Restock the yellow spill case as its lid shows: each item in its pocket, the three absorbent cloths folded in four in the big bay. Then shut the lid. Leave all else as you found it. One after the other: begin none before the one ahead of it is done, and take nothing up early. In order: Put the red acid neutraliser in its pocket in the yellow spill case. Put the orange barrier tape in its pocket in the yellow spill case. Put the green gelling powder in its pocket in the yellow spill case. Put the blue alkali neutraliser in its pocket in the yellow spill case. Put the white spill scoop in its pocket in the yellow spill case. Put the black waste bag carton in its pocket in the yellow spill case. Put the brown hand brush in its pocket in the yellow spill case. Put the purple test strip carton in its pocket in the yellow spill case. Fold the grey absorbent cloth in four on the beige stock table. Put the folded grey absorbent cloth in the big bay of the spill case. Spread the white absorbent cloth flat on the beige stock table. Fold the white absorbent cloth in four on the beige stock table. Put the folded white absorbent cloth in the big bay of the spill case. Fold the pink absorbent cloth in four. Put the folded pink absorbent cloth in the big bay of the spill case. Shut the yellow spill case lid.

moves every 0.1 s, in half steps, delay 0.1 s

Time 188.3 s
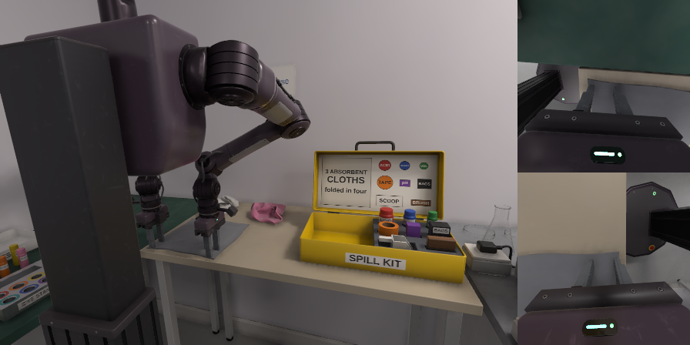C513 R455615456500600500464500407036e521511454 L402615477500600501536499593035e343500486

hold
R501502497
hold
hold
R501502497498500501492 L501504497500500500492
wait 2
R501504497
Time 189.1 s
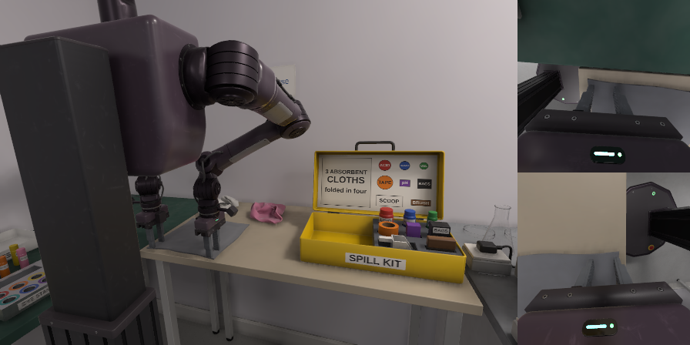C513 R455615456500600500464500407036e521511454 L402615477500600500536499593035e343500486

L499504498500500500492
R501502497500500500492
L499504498500500500492
R501502497500500500492
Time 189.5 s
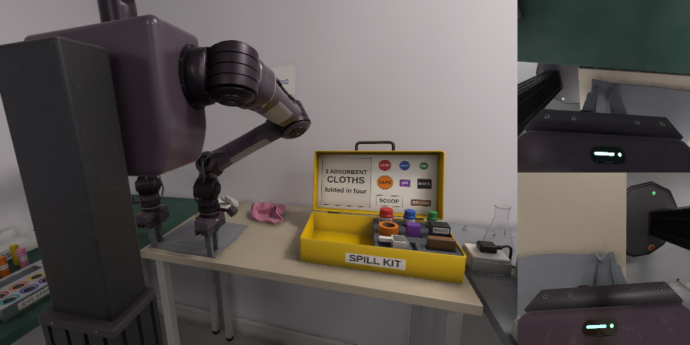C513 R455615456500600500464500407021e521511454 L402615477501600501536499593021e342500486

L499506498500500500494
R503504497500500500494
L497504497499500503497
R503502497499500498497
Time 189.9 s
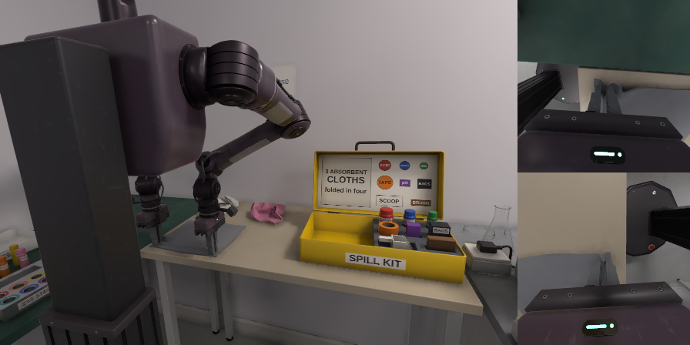C513 R455615456499600500464500407007e522511454 L402615477501600501536499593009e342500486

L499504498500500500497
R503504497
L497506499
R503504497500500500497
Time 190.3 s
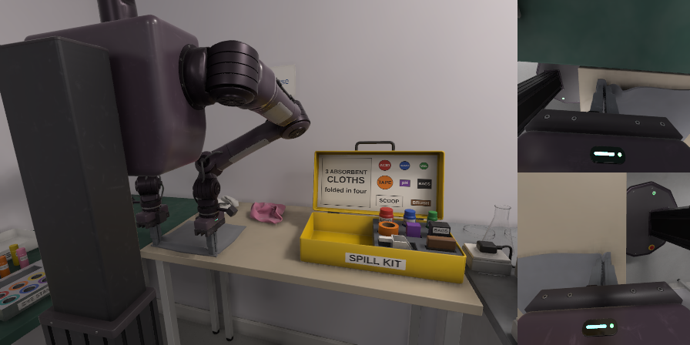C513 R455615456500600500464500407004e521511454 L402615477501600500536499593003e342500486

hold
R503502497 L497504499
hold
hold
R503504497
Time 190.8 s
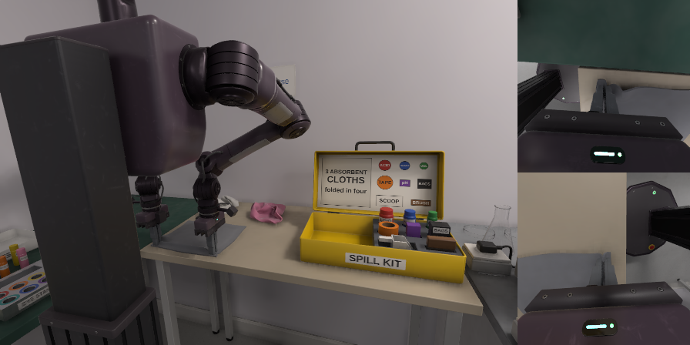C513 R455615456500600500463500407003e521511454 L402615477501600500536499593003e342500486

L499506498
hold
hold
L497504499
hold
hold
L499506498
R503502497
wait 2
R505494502 L499496503
R507484508 L501486508
R510474513499498498500 L505476513499500503500
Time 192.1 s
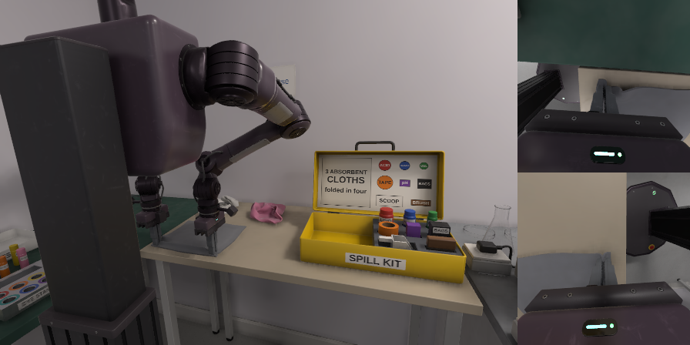C513 R455614457500600500464500407003e522511454 L402614478501600500536499593003e342500486

R511466517 L507466517
R511466522 L508464520
R511468522 L509468522
R511468523 L509470522
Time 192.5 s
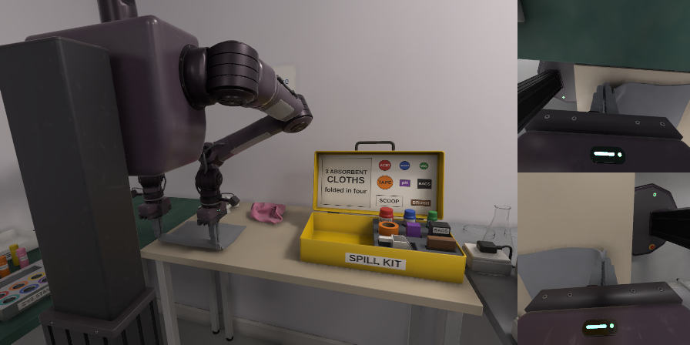C513 R457608461500600500464500407003e523506454 L403608482500600500536500593003e342496487

R512470525 L510468524
R513472527 L510468524
R513472527 L510472526
R513472527 L510472526
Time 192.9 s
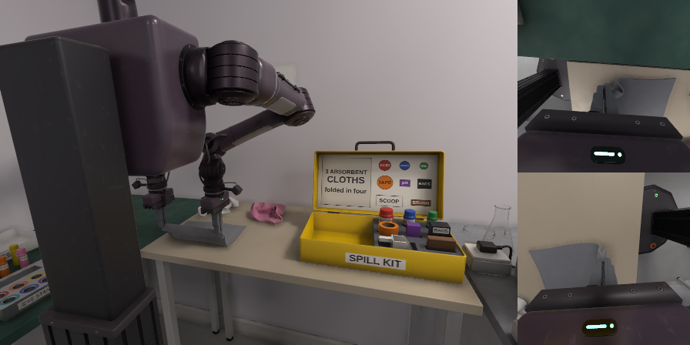C513 R459601467500600500464500407003e525502455 L406601487500600500536500593003e342493487

R513474527 L510472526e514482507
R514478529 L511476528e519480510
R517482532 L512482530e516488509
R518490534 L513490532
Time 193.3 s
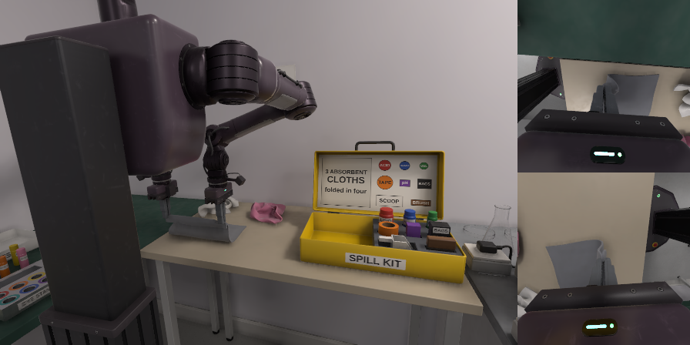C513 R462595474500600500464500407003e527498455 L408595494500600500536500593003e344489489

R516498535 L514498535
R516510535e493498505 L513508533
R515516533e490502506 L513516532
R514520529e488504507 L512522530
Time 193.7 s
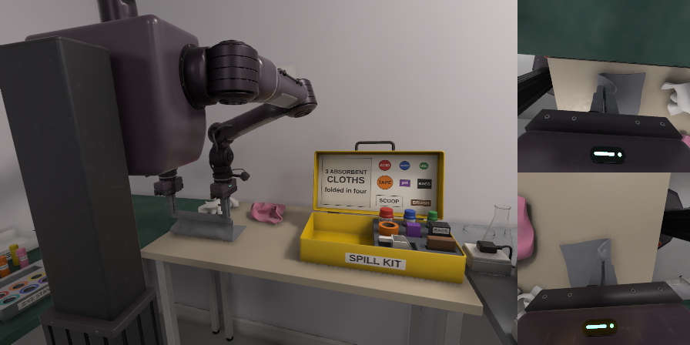C513 R465595482500600500464500407003e527496455 L411595502500600499536501593003e348489491

R513524527 L511524528
R513528527500500500500 L508526525
R513530523 L507528523
R513530523 L508530520
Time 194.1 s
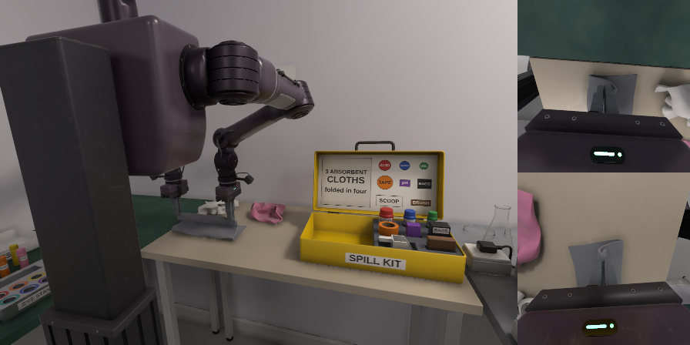C513 R468600489500600499464499407003e525498456 L414601509500600499536501593003e353492492

R511532522 L508532520
R509532516 L505532517
R509530512 L503528514
R507524506 L501522508
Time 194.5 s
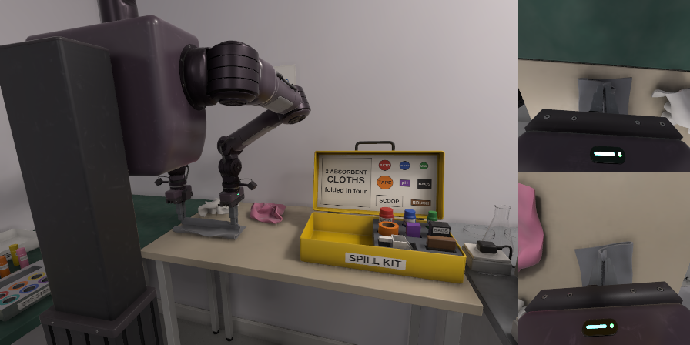C513 R470607495500600499464499407003e522501457 L415608514500600499536501593003e358496493

R504518505 L501516504
L500510500
R503504497
hold
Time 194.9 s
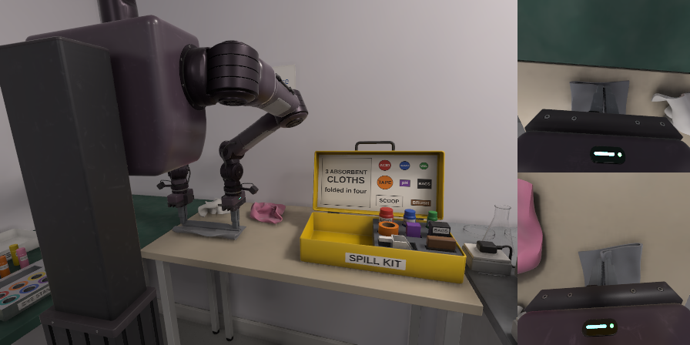C513 R471611497500600499464499407003e520503457 L416611515500600500536500593003e360498494

R502502495
R502502495499500498540 L499500498501500502540
R504502499499500498540 L500500500501500502540
R505502502500502500540 L501498504500500500540
R506502504500502500540 L503498507500500500540
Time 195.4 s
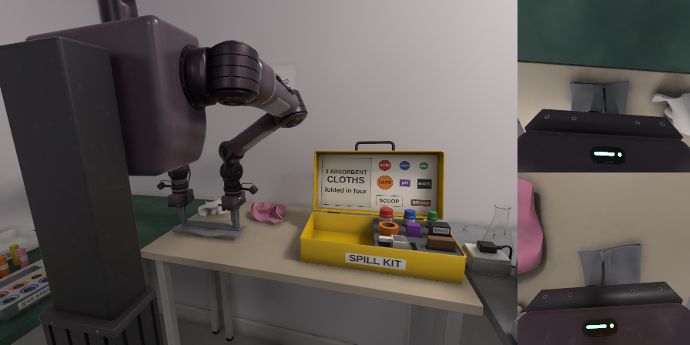C513 R471611497500600499464500407003e520503457 L416612515500600500536500593003e360498494

R503500507500500500540 L506498510500500500540
R503498507500500500532 L506500509500500500540
R504498509 L504500509502500499529
R504498509 L504498509
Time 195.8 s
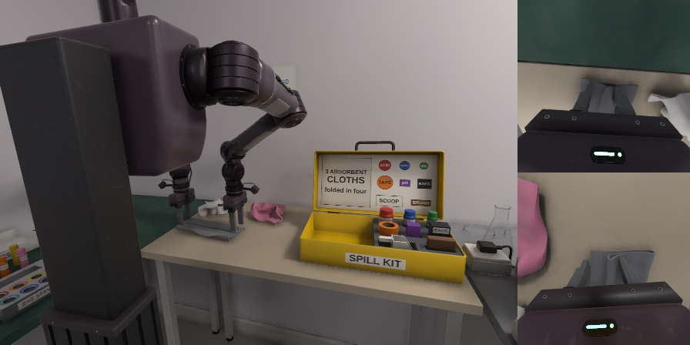C513 R472611499500600499463499407061e520503457 L417612518500600500536501593045e361498494

R503498507502500499500 L506498509501500502500
R502498506 L505498507
R503500503 L503498503
hold
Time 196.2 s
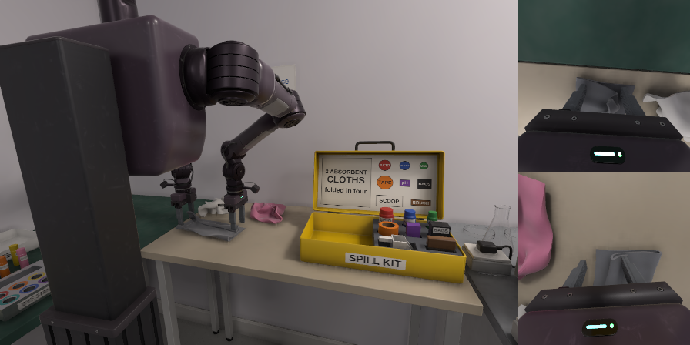C513 R473611501501600500463500407064e519503458 L418612520499600500536500593064e363498494

hold
hold
hold
hold
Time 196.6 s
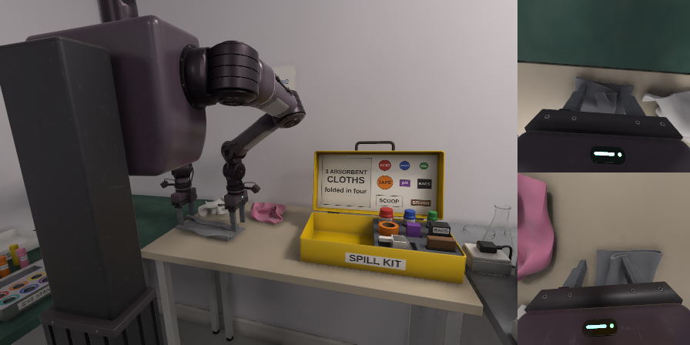C513 R473611502501600500463500407064e519503458 L418612520499600500536500593064e363498494

hold
hold
R501494497 L501496497e507494501
R501488497 L501492497
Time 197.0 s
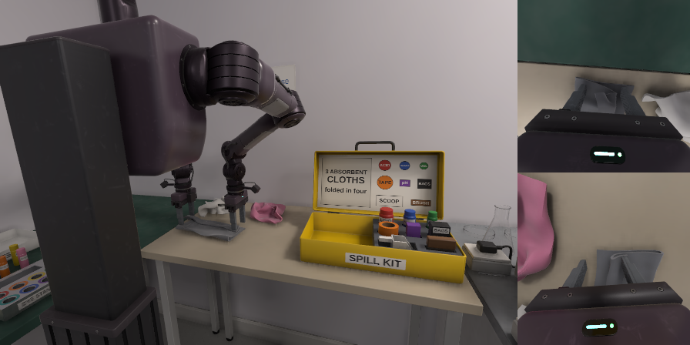C513 R473612502501600500463500407064e519503458 L418612520499600500536500593064e363498494

R499482496501500502500 L501488497499500498500
R496482495 L499488498
R494488490 L502488499
R491494484 L507490497
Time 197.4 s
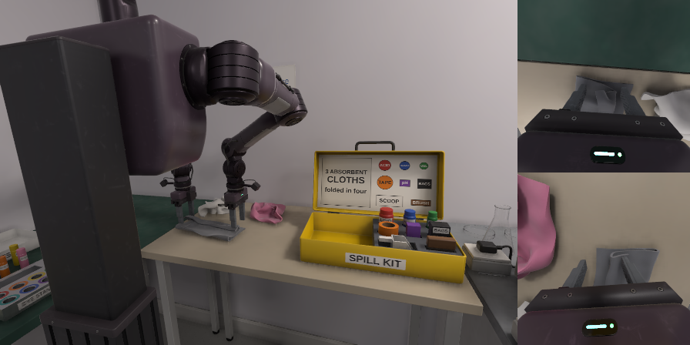C513 R473609501500600500463500407064e520502458 L418610520500600500536500593064e363497495

R491498482 L509494494
R491498484 L510496494
R492498486 L509498494
R496498489 L505498496
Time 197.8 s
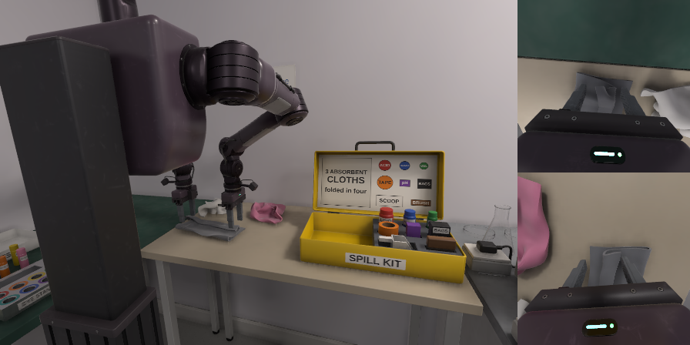C513 R471608498500600500463500407064e521502457 L420609520500600500536500593064e364496495

hold
hold
hold
hold
R497498497504502499500 L507496495504502499500
